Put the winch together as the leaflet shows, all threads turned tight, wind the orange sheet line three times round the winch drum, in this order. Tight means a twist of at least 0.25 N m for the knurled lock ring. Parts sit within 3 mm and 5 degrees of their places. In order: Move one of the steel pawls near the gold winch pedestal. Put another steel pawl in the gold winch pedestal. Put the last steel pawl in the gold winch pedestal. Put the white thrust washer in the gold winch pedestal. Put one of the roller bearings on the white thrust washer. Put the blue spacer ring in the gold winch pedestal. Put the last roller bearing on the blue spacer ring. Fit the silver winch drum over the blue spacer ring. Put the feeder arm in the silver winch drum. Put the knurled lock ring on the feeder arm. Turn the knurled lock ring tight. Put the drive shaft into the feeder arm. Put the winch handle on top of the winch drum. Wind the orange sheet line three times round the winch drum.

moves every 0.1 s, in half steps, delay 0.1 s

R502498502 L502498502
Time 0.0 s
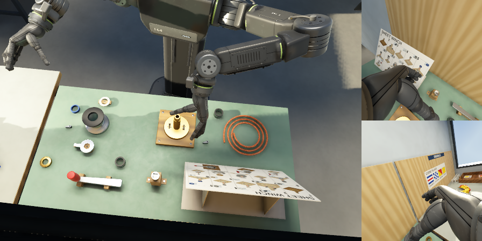C565 R395649363516550415404488475081t513490603i518589604m503590605r489590602l476588586e379649473 L508675326431567473436461566081t513510603i518411604m503411605r489410602l476412586e594626373

B500498506
B500495521
B500490539
B501487550
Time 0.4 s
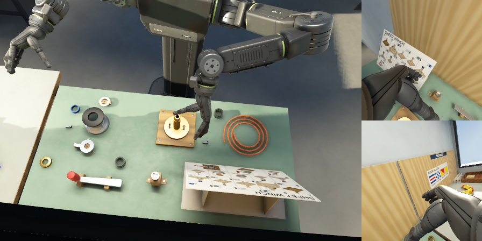C565 R399649357521550416405488470081t513490603i518589604m503590605r489590602l476588586e377649466 L514675327433567469432461562081t513510603i518411604m503411605r489410602l476412586e597626379

B501487550
B501490540
B500494523
hold
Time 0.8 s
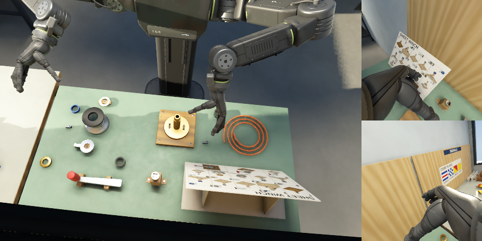C565 R407649346530550419410488459081t513490603i518589604m503590605r489590602l476588586e373648451 L524675329437567461425461554081t513510603i518411604m503411605r489410602l476412586e602626390

hold
hold
hold
hold
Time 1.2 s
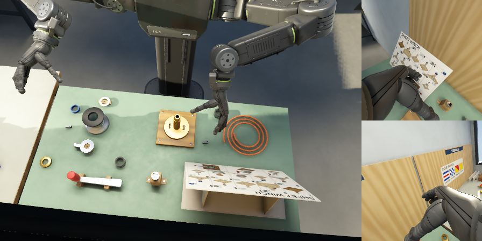C565 R408649346530550419410488459081t513490603i518589604m503590605r489590602l476588586e373649451 L525675329437567461425461554081t513510603i518411604m503411605r489410602l476412586e602626390

R500502502 L500502502
R502512504e500512500 L502512502e500514500
R502528504e500528500 L502530502e500532500
R502546502e500544500 L502546502e500548500
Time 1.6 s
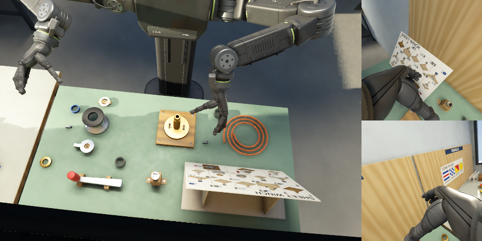C565 R408651346531550419410488459081t513490603i518589604m503590605r489590602l476588586e373651451 L525677329437567461425461554081t513510603i518411604m503411605r489410602l476412586e602628390

R500554502e500552500 L502554502e500556498
R500550502e500550500 L500550502e500554500
R502536502e500536500 L502536502e500540500
hold
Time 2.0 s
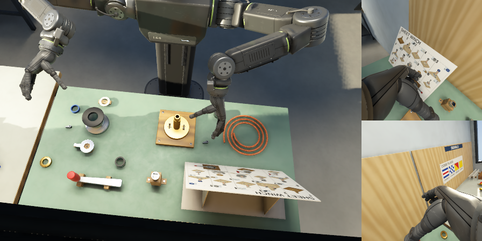C565 R407660346531550419410488459081t513490603i518589604m503590605r489590602l476588586e373659451 L525685329437567461425461554081t513510603i518411604m503411605r489410602l476412586e602636390

R502504504
hold
hold
L500500502
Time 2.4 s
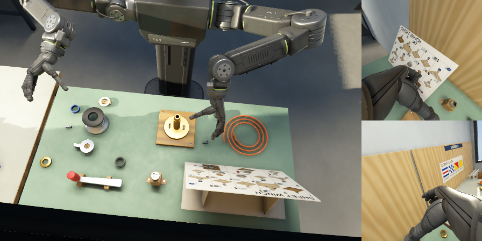C565 R408660346530550419410488459081t513490603i518589604m503590605r489590602l476588586e373660451 L525686329437567461425461554081t513510603i518411604m503411605r489410602l476412586e602637390

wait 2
Li499500500m500506500r500501500
Li498500500m500528495r500517501l501507503
Li496500500m501547477r501544490l503531505
Li496500500m502543463r502553464l506551489
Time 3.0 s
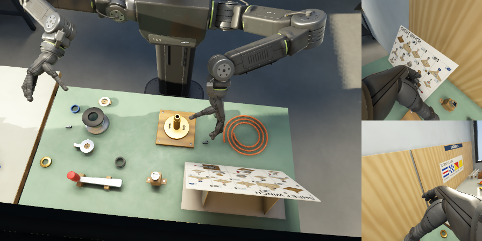C565 R408660346530550419410488459081t513490603i518589604m503590605r489590602l476588586e373660451 L525686329437567461425461554073t513510603i516411604m503439599r490430602l478423590e602637390

Lm502524466r502538456l505546465
Lm502507481l505523460
Lm500502494l501504475
Lm500501496l500499491
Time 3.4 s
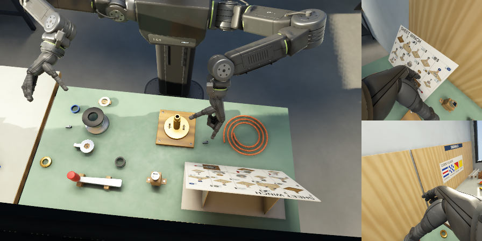C565 R407660346530550419410488459081t513490603i518589604m503590605r489590602l476588586e373660451 L525686329437567461425461554060t513511603i513412604m505463566r492467559l482467553e602637390

Lr500499497
Ri499500500m500494500r500499500 Lm500500497r500499497l500500499
Ri497500500m500472495r500483501l501493503 Lr500500499
Ri496500500m501453477r501456489l503469505 Lr500500499
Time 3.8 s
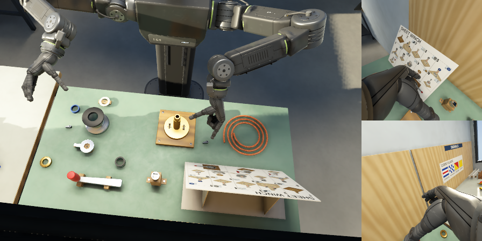C565 R408660346530550419410488459081t513490603i517589604m503580605r489586603l477586587e373660451 L525686329437567461425461554060t513511603i513412604m505463562r492467556l482467550e602637390

Ri496500500m502456463r502447464l506449489
Rm502476466r502464455l505454464
Rm501492481r501486467l504477460
Rm500498493l501496475
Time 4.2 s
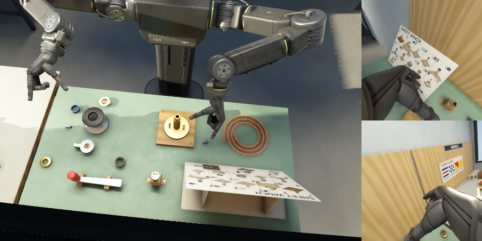C565 R408660346530550419410488459060t513489603i513588604m505537567r491534561l483532559e373660451 L525686329437567461425461554060t513511603i513412604m505463562r492467556l482467550e602637390

Rm500499495r500500498l500500494
Rr500500498l500500498 L504500502
L516504492498504500500
Rl500500499 L534510481494510498500
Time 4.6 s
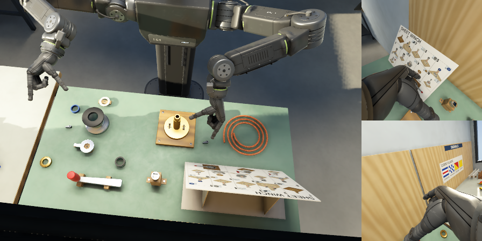C565 R407660346531550419410488459060t513489603i513588604m505536562r491533557l482533551e373660451 L525686329437567461426461554060t513511603i513412604m505463562r492467556l482467550e602638390

Rr500500499l500500499 L561520465488520496500
L587528452484526494500
Rr500501499 L607538450480534494500
L617544458478538494500
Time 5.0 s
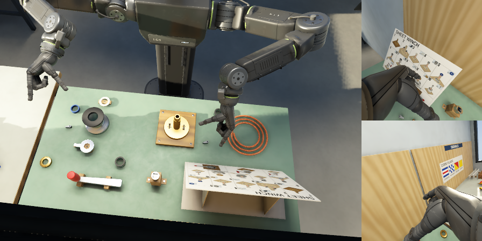C565 R407660346531550419410488459060t513489603i513588604m505536562r491533556l482533550e373660451 L537690322433566465433467567060t513511603i513412604m505463562r492467556l482467550e612646395

L620546474476540496500
L616546492474540496500e572596589
L612546514474540498500e562594597
L607546534472540499500
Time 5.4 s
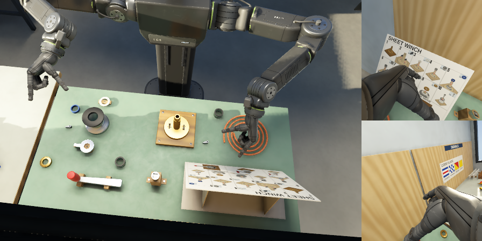C565 R408660346531550419410488459060t513489603i513588604m505536562r491534556l482533550e373660451 L555698319427563473450478584060t513511603i513412604m505463562r492467556l482467550e624662409

L603546554472540499500
L595546572474540500500
L584542586476538500500
L574538593478534502500
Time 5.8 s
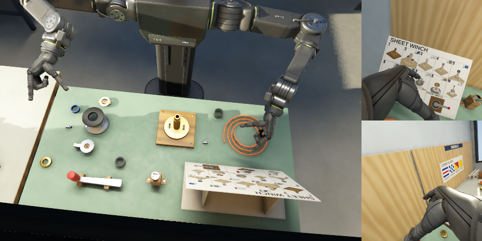C565 R408660346531550419410488459060t513489603i513588604m505536562r491534556l482533550e373660451 L571706330422560481470491595060t513511603i513412604m505463562r492467556l482467550e630675429

L556530583482528502500e500564598
L537522565486522502500e495552572
L519512540
hold
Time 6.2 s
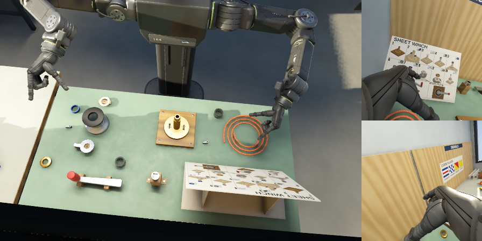C565 R408660346530550419410488459060t513489603i513588604m505536562r491534556l482533550e373660451 L579710341419557486483500599060t513511603i513412604m505463562r492467556l482467550e630683442

L502502508500504500500
hold
hold
hold
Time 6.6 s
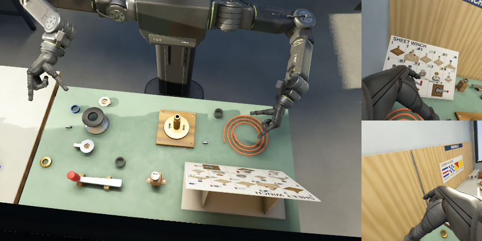C565 R408660346530550419410488459060t513489603i513588604m505536562r491534556l482533550e373660451 L579710342419557487484500599060t513511603i513412604m505463562r492467556l482467550e630684443

R500500502
R504502502500498494500 L498498502
R514506502502496484500
R526510504503492468500
R540512505505488454500e498504504
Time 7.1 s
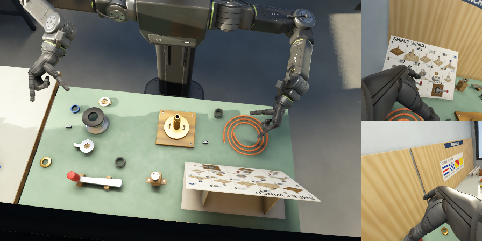C565 R410661346536548420410495457060t513489603i513588604m505536562r491534556l482533550e373660451 L579710342419557487485500599060t513511603i513412604m505463562r492467556l482467550e630684443

R552512507507484436500e498506506
R564508511508482420500e498510506
R576502515510480404500e498514506
R584490518514480388500e498514506
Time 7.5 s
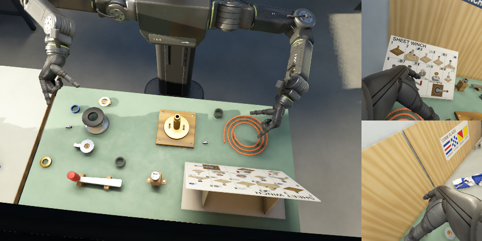C565 R420662347559531426420533450060t513489603i513588604m505536562r491534556l482533550e373661452 L579710342419557487485500599060t513511603i513412604m505463562r492467556l482467550e630684443

R588474522518480370500e500514504 L500498502
R589454526525482355500e498518502
R581434530531484341500e498522502
R567414531539486329500e498524500
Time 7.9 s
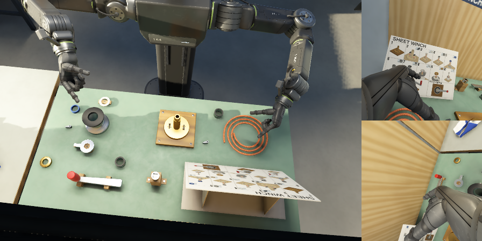C565 R436655351573486433473583452060t513489603i513588604m505536562r491534556l482533550e373663452 L579710342419557487485500599060t513511603i513412604m505463562r492467556l482467550e630684443

R545398527545486319500e498524498
R518388520552486311500e496526496
R490386510560486307500e498528494
R464396499568484303500e498530490
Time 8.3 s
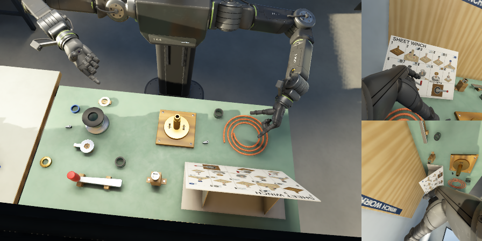C565 R440637354537444426565572478060t513489603i513588604m505536562r491534556l482533550e372666453 L579710342419557487485500599060t513511603i513412604m505463562r492467556l482467550e630684443

R442412487574484301500
R426436475578484300500
R417466466582484302500
R417498460584486306500
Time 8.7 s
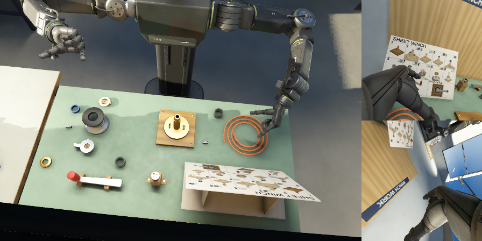C565 R428625350489470405597475497060t513489603i513588604m505536562r491534556l482533550e372669451 L579710342419557488485500599060t513511603i513412604m505463562r492467556l482467550e630683443

R425528459586488312500
R439556461587490322500
R459578469587492332500e500516480
R480590478587496346500e502510482 Le502498500
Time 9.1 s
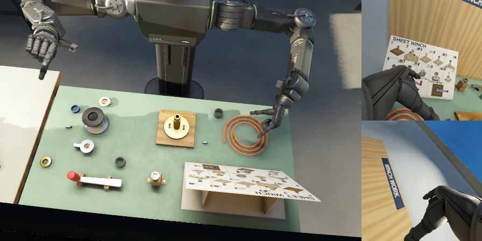C565 R417634343496530405531410470060t513489603i513588604m505536562r491534556l482533550e372673448 L579710342419557487485500599060t513511603i513412604m505463562r492467556l482467550e630683443

R498596490587500360500e500504480
R512596502586502374500e502504482 Le500508500
R524592514582502390500e502504482
R532584521578504407500e500504482
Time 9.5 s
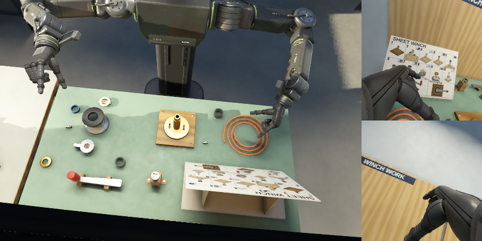C565 R419651343534561428468436430060t513489603i513588604m505536562r491534556l482533550e372673446 L579710342419558487485500599060t513511603i513412604m505463562r492467556l482467550e630684443

R535572527571504423500e500504484
R535560531563502439500e502502484
R533546531553502451500e500502486
R527534528543502463500
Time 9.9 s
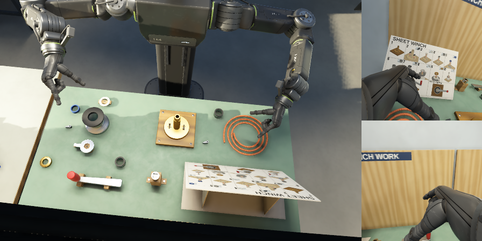C565 R425662348558565451450482415060t513489603i513588604m505536562r491534556l482533550e373673444 L579710342419558487485500599060t513511603i513412604m505463562r492467556l482467550e630684443

R518524522530502475500
R510514514518500486500
hold
hold
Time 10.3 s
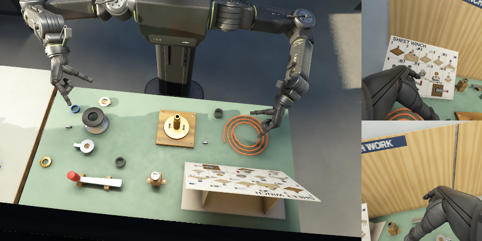C565 R428665350565564460448500415060t513489603i513588604m505536562r491534556l482533550e373674443 L579710342419557487485500599060t513511603i513412604m505463562r492467556l482467550e630684443

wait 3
R500498504
hold
hold
R500498504
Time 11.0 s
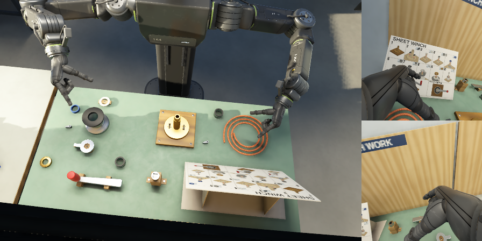C565 R428665351566564460448500414060t513489603i513588604m505536562r491534556l482533550e373674443 L579710342419557487485500599060t513511603i513412604m505463562r492467556l482467550e630684443

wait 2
R488510498502504502500t500504501i500496501
R474524492504508504500t500510501i500490501
R452548483504516506500t500511501i500488501
R436568477506524506500t500513500i500491499
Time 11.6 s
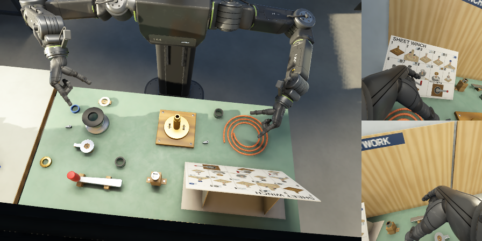C565 R425668349563566459445500416046t513498605i513577606m505536562r491534556l482533550e372673444 L579710342419557487485500599060t513511603i513412604m505463562r492467556l482467550e630684443

R424584477506530508500t500512500i500492499
R418594482508532508500t500512500i500491500
R416600492508534510500t500505500i500495500
R418604500508536510500t500501500i500498500
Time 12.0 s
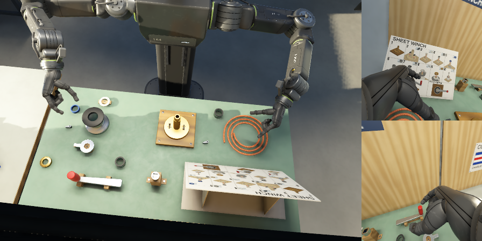C565 R412683345553570452432501427028t513511605i513567605m505536562r491534556l482533550e372671450 L579710342419557487485500599060t513511603i513412604m505463562r492467556l482467550e630684443

R420606510508538510500i500499500
R426608517510538510500t500503500i500495500r500500499
R431610529510538508500t500501500i500498500r501500500
R435612537512538508500t500502500i500498500r501500500
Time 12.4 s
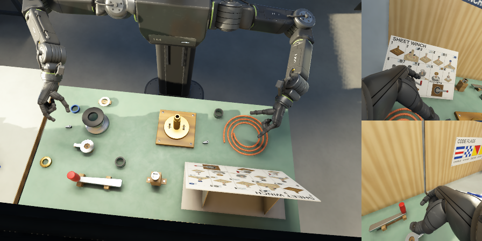C565 R399701347538575446418501443026t513512605i513564605m505536562r492534555l482533550e372668454 L579710342419557487485500599060t513511603i513412604m505463562r492467556l482467550e630684443

R439612547512538508500t500502500i500501500r500500501
R443610553512538508500r499500500
R451608563512538508500
R457604573512536506500
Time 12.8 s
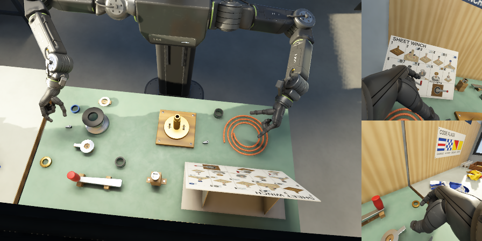C565 R388720355524580444408501462025t513513605i513565605m505536562r491534556l482533550e373667456 L579710342419557487485500599060t513511603i513412604m505463562r492467556l482467550e630684443

R466600583512534506500
R474596589510532504500
R481596578510530504500
R487594562508526504500
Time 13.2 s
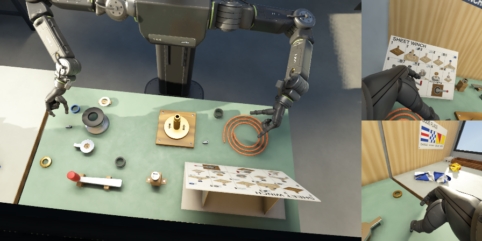C565 R383736368512583446402500479024t513514605i513565605m505536562r491534556l482533550e373666457 L579710342419557487485500599060t513511603i513412604m505463562r492467556l482467550e630684443

R495578532506518502500
R498556508
R502534494
R502518492502502500500
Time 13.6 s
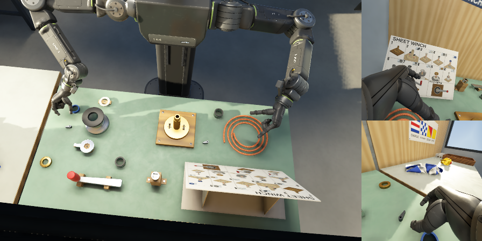C565 R382747371507585447401500487024t513514605i513565605m505536562r491534556l482533550e372673454 L579710342419558487485500599060t513511603i513412604m505463562r492467556l482467550e630684443

R502508496
hold
hold
hold
R502506492
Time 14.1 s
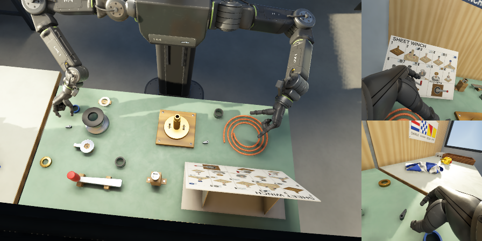C565 R382749371507585448401500488024t513514605i513565605m505536562r491534556l482533550e372674453 L579710342419557487485500599060t513511603i513412604m505463562r492467556l482467550e630684443

R504516484500498500500
R505526472
R505532464498498500500
R505532462498498500500
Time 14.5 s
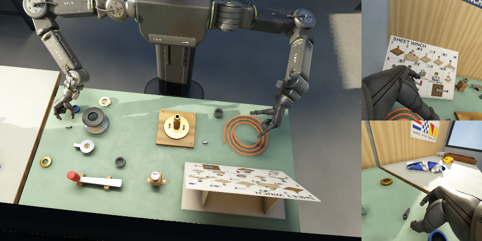C565 R383752367507585448401500487024t513514605i513565605m505536562r491534556l482533550e373680451 L579710342419558487485500599060t513511603i513412604m505463562r492467556l482467550e630684443

R505530466
R504524474
R504518480
hold
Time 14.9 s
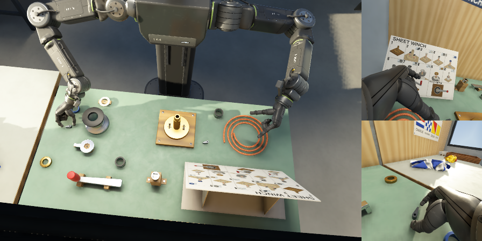C565 R384757361508585448401500486024t513514605i513565605m505536562r491534556l482533550e374686447 L579710342419558487485500599060t513511603i513412604m505463562r492467556l482467550e630684443

hold
R500502500
R500502500
Rt499499500
hold
Rt500505500i500494500
Rt500511500i500489500
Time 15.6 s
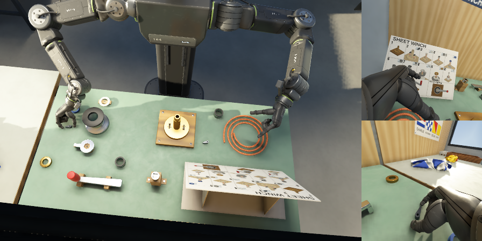C565 R384757361508585447401500486024t513514604i513565605m505536562r491534556l482533550e374687447 L579710342419557487485500599060t513511603i513412604m505463562r492467556l482467550e630684443

Rt500512500i500488500
Rt499512500i500488500
Rt499503500i500497499
Rt499501499i500496498m500501499r500500499l501500499
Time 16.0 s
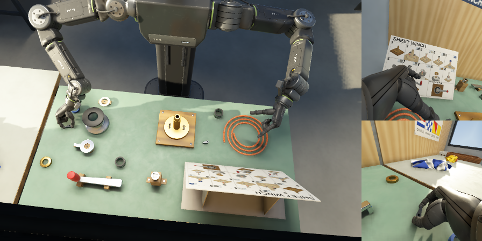C565 R384757361507585447401500486011t513523605i513557607m505536562r491534556l482533550e374687447 L579710342419557487485500599060t513511603i513412604m505463562r492467556l482467550e630684443

Rr500500498
Rm500500498l500501498
Rr500501498
hold
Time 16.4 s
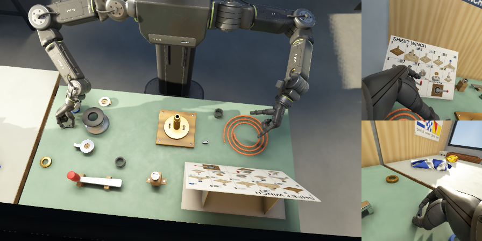C565 R384757360507585447401500486012t514522604i513557605m505537560r491534554l482533548e374687447 L579710342419557487485500599060t513511603i513412604m505463562r492467556l482467550e630684443

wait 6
R500496502
R502484502
R510468492500496500500
R523450472500492500500m500500499
